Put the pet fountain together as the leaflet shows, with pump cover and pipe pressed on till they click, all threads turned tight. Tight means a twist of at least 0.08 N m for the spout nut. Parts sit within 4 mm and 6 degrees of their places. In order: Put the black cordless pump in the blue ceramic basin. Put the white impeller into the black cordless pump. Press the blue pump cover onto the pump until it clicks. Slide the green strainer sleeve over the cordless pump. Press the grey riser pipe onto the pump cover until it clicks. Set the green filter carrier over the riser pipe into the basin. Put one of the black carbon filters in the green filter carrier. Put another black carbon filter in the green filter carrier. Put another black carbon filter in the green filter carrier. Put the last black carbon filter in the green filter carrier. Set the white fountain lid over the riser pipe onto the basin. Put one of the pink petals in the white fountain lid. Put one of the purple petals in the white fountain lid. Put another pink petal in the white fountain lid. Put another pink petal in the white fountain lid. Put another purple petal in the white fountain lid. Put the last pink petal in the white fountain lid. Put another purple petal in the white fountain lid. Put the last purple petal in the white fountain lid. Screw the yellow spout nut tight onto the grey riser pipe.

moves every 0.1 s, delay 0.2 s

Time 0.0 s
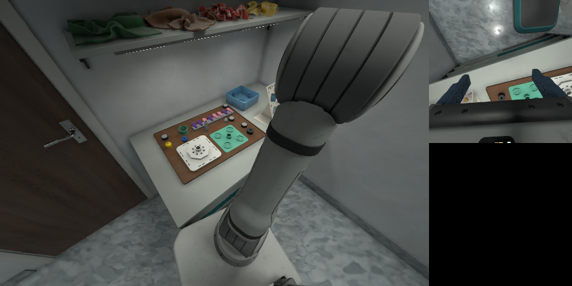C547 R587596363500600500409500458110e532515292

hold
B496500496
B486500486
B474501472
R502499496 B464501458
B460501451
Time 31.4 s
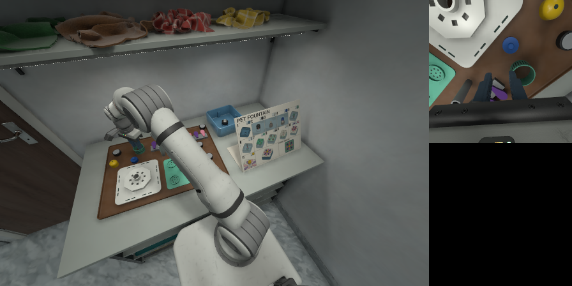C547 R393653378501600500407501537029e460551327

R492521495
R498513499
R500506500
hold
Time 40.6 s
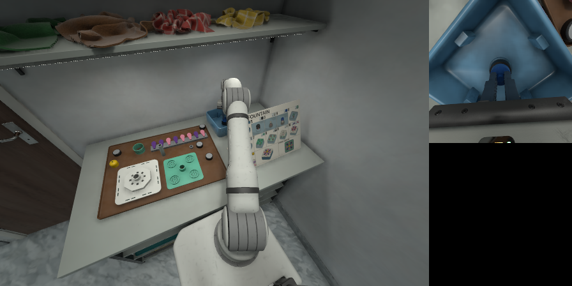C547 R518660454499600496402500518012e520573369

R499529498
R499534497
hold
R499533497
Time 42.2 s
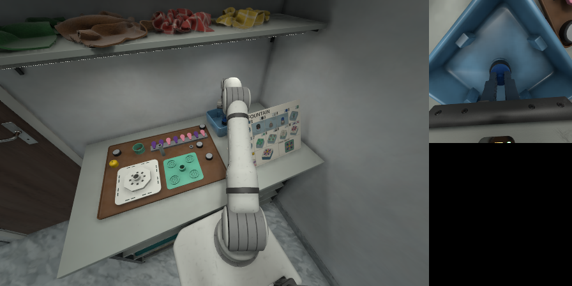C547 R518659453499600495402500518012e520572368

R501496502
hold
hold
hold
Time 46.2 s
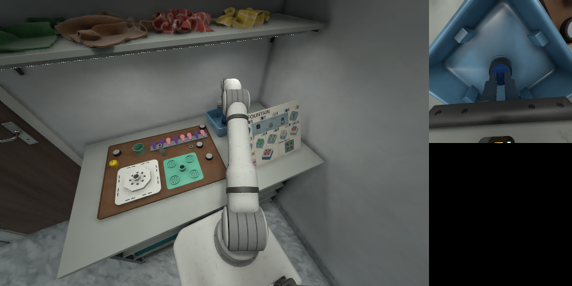C547 R518661455499600494402500518012e520575369

R500505500
hold
hold
R501501500500500500517
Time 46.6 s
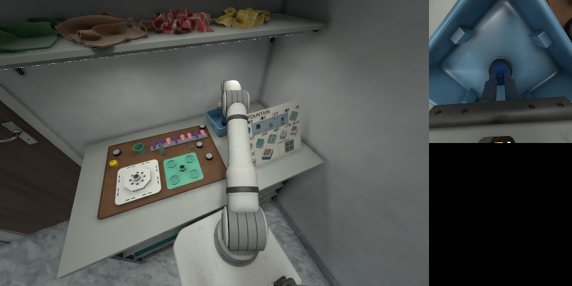C547 R518663455499600494402500518012e520576369

hold
hold
R500501500
hold
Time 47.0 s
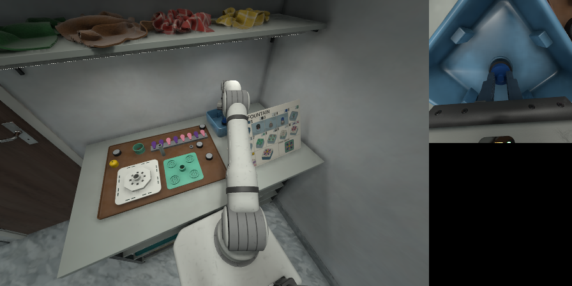C547 R518663455499600494402500518023e520576369

hold
R499495499
R498483498
R490472495
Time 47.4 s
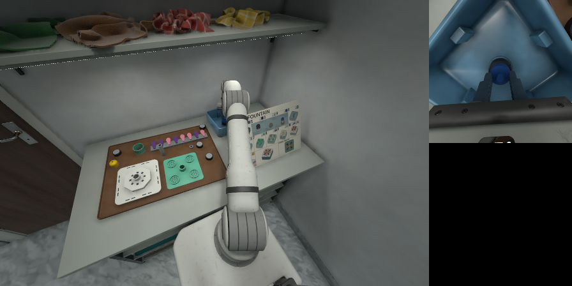C547 R518663455499600494402500518029e520576369

R478469490
R462473483500499500540
R449480477500498500540
R441487473501497500540
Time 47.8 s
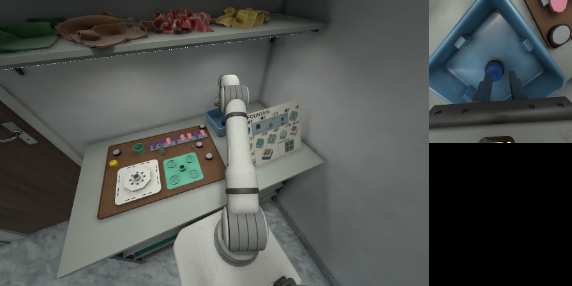C547 R510651451499600494402500518029e516567365

R438492471501497500540
R438495471
R438496471500498500500
R438497471500498500500
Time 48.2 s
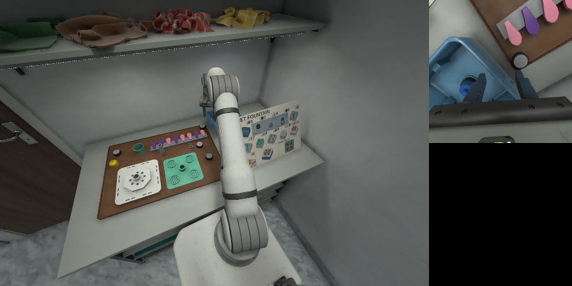C547 R485647439499600496401500514060e504556357

R438499471501497500500
R438500471
R438500471500498500500
R438500471500497501500
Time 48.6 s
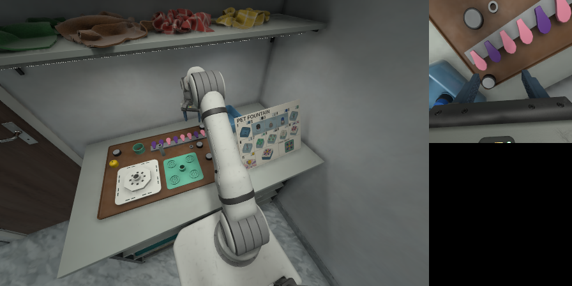C547 R460647427500600497401501511073e491552350

R438501471501497501500
R438502471501498500500
R438502471501498500500
R438503471500497500500
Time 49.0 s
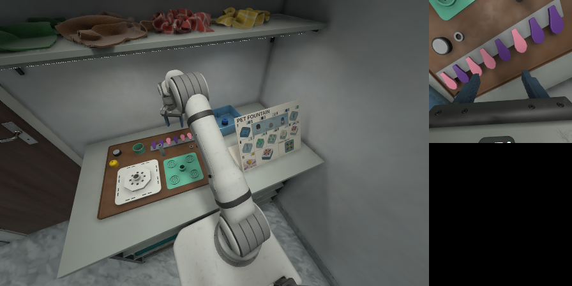C547 R438647417500600497400500508073e482551345

R438504471500497501500
R438506471500498501500
R438508472501498501500
R443511473501498500500
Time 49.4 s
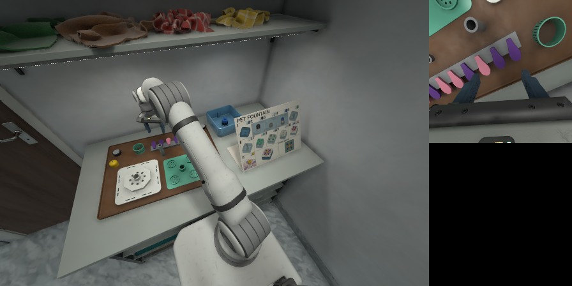C547 R412649405500600498400500504073e469555340

R449516476501498500500
R462520482
R479524490500499501500
R492520496
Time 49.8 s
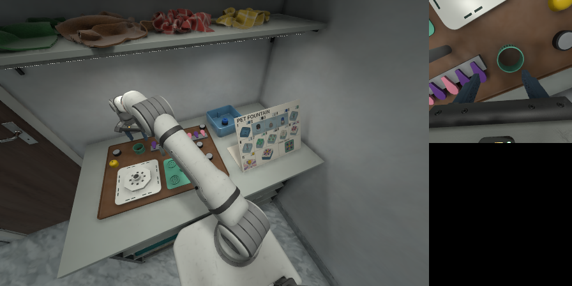C547 R390654395501600499400501501073e456564336

R498513499
R499506500
R500502500
hold
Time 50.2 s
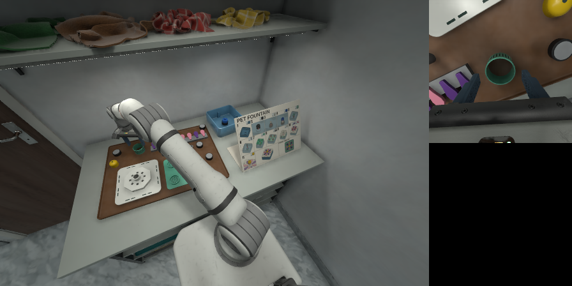C547 R386661393500600499400500501073e452571336

hold
hold
R501507499
R501515499
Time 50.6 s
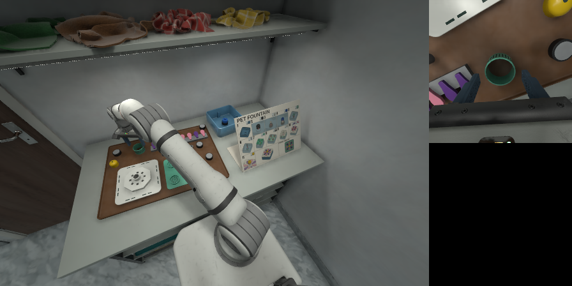C547 R386662393500600499400500501073e452571336

R501519499
R500516500500500500482
R501510500
hold
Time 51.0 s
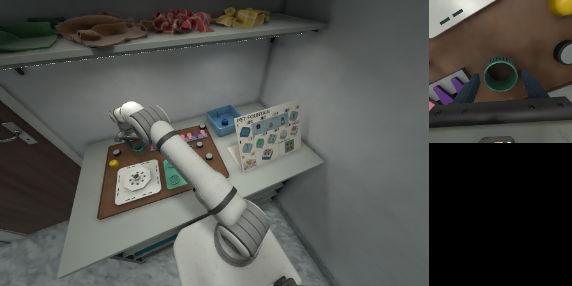C547 R386667393500600499400500501073e451572337

hold
hold
hold
R500498500
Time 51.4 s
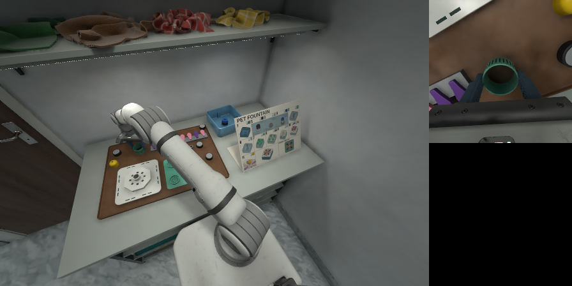C547 R386669393500600499400500501059e451573337

R502488500
R506477502
R519471509
R534473516
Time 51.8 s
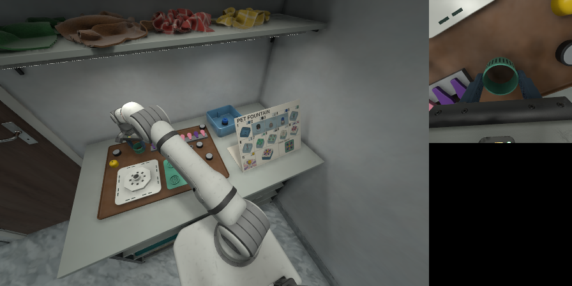C547 R387664393500600499400500501059e452571336

R548476523
R556480526
R560485528
R561488528
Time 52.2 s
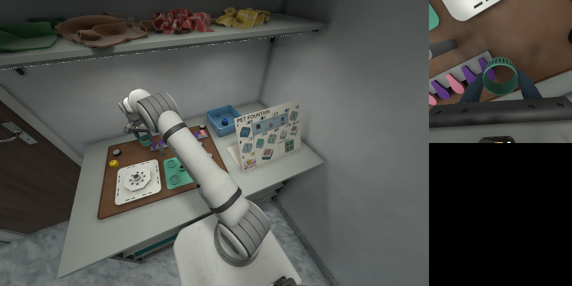C547 R405655401499600499400499501059e463560339

R562489528
R561489528
R561490529
R561491529
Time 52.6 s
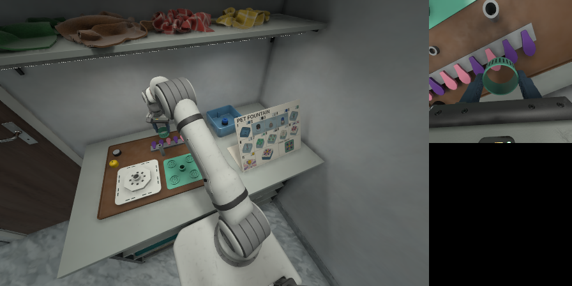C547 R427651412499600499400499501059e473554342

R562491529
R562492528
R562493528
R561493529
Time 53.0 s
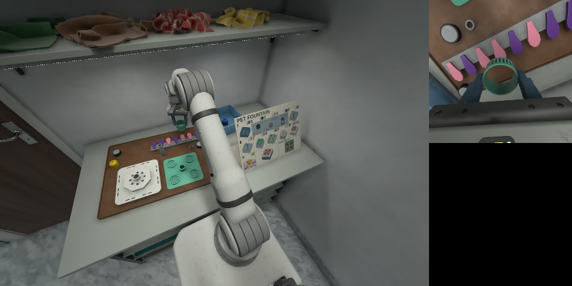C547 R452647423499600499400499501059e486550346

R561493529
R562494529
R562495528
R562496528
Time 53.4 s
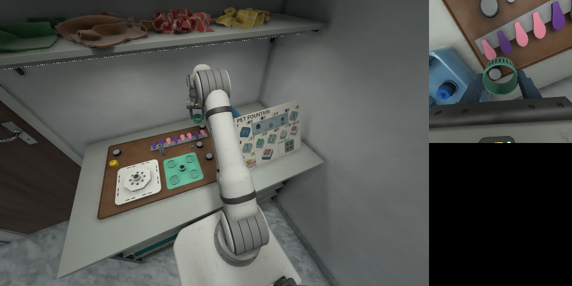C547 R480644437499600499400499501059e501552353

R561498528
R560501528
R553506525
R544512520
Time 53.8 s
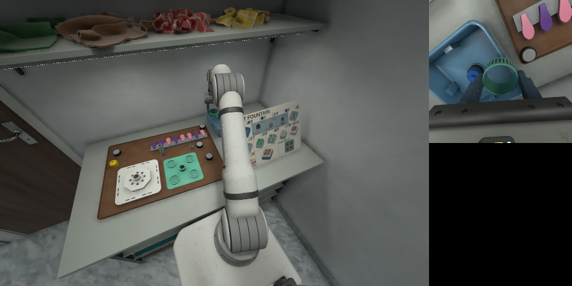C547 R505643448499600499400499501059e513558360

R528518513
R514521507
R504516502
R501509500
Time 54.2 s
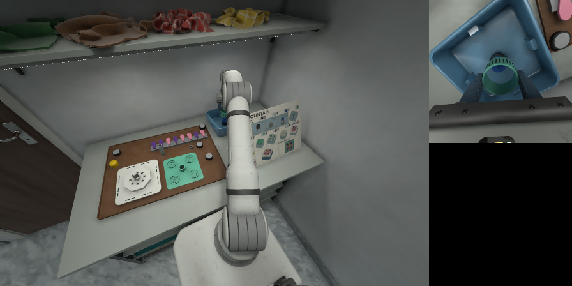C547 R517649454499600499400499501059e519566364

hold
R500501499
hold
hold
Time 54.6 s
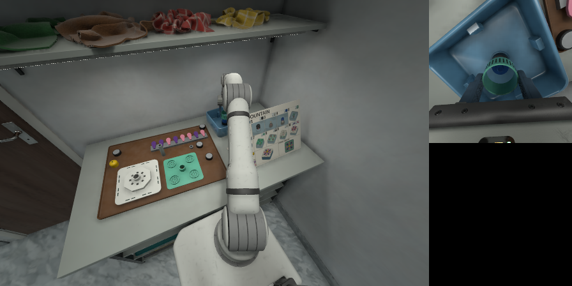C547 R518652455500600499400500501059e520568366

hold
hold
R500509500
R500518500
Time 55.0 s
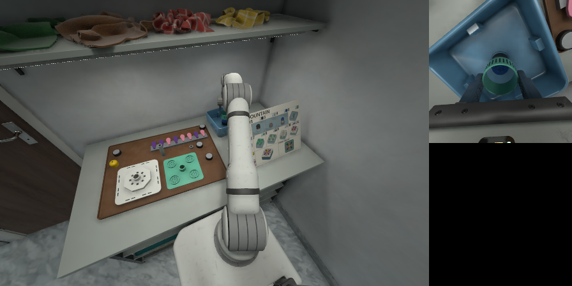C547 R518652454500600499400500501059e520567366

R500522500
R500520500
R500516499
R500514500
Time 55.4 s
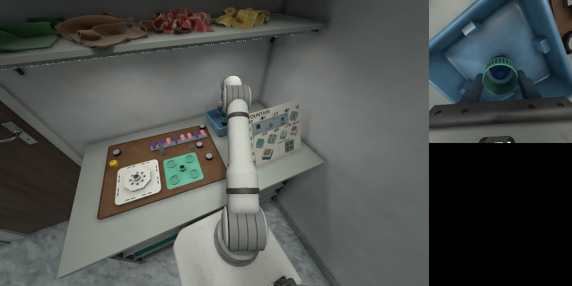C547 R518660455500600499400500501059e520571367

R500513500
R500514500
R500512500
R500510500
